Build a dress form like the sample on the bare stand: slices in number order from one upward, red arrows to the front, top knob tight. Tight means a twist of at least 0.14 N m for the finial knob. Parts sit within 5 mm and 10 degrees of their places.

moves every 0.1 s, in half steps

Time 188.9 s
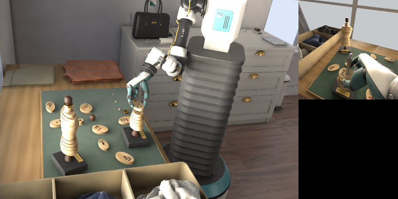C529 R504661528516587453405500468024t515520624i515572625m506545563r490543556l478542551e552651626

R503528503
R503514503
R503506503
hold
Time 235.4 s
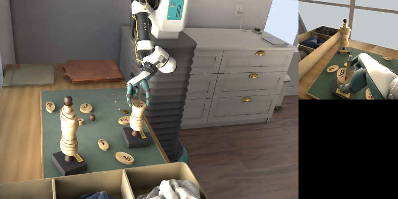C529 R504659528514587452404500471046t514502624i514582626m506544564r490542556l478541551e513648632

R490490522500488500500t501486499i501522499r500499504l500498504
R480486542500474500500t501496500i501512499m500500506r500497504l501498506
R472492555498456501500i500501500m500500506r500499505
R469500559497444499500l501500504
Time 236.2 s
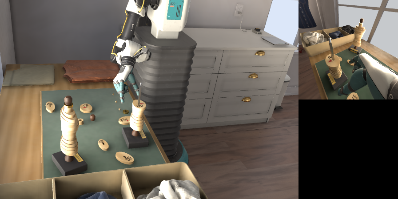C529 R496661545539586467436500423062t515494625i515599625m506543574r490540566l479539560e479656652

R474528555499436498500
R476530556499436498500
R479534557499436498500
R482536554501436497500
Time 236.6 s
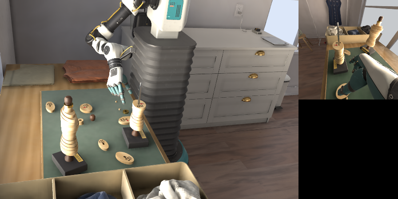C529 R492668559550586489480499402062t515494625i515599625m506543574r490540566l479539560e445640662

R485536551501440497500
R488534546501446497500
R492530540499454498500
R495528535500458500500
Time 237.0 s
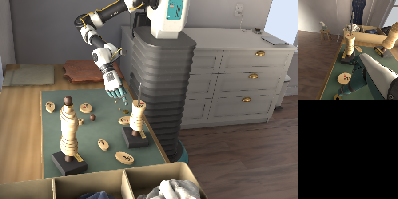C529 R490675568552585506512500401062t515494625i515599625m506543574r490540566l479539560e429622662

R495526535500460500500
R493524536500462500500
R489522537500462500500
R485520538500460500500
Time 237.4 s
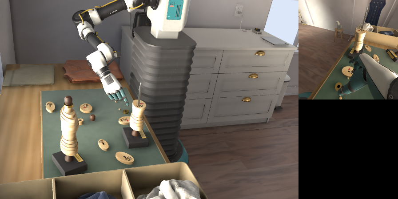C529 R488681576547586521540500409062t515494625i515599625m506543574r490540566l479539560e427616660

R478518541500456500500
R468516544500452500500
R457514550500446500500
R448512553500440500500
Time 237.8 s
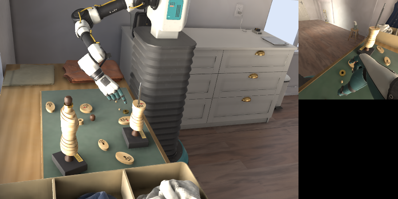C529 R482684585540586533564500423062t515494625i515599625m506543574r490540566l479539560e426613657

R440508555500438500500
R434504555500436500500
R426502556500434500500
R422500557500434500500
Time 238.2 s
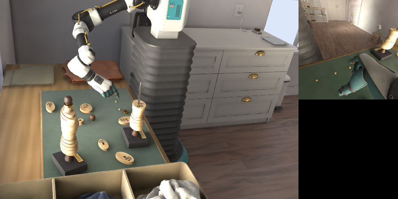C529 R466686598520586547593499462062t515494625i515599625m506543574r490540566l479539560e428615655

R418498558501434502500
R414498560501434502500
R408500566501432502500
R407502568500434500500
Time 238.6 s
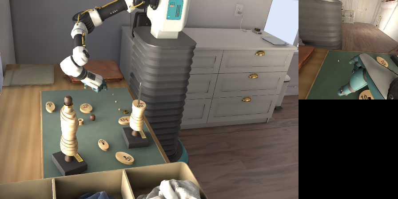C529 R449686610498586551600499505062t515494625i515599625m506543574r490540566l479539560e428616654

R405504575499436503500
R407508577499440503500
R424510569499454503500
R448510553500472500500
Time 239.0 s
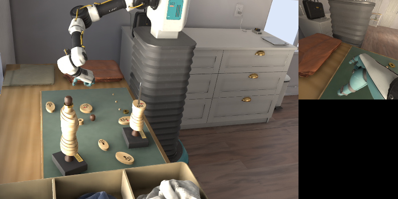C529 R433688623482587546593500538062t515494625i515599625m506543574r490540566l479539560e425609657

R474506530
R492500513500496500500
hold
hold
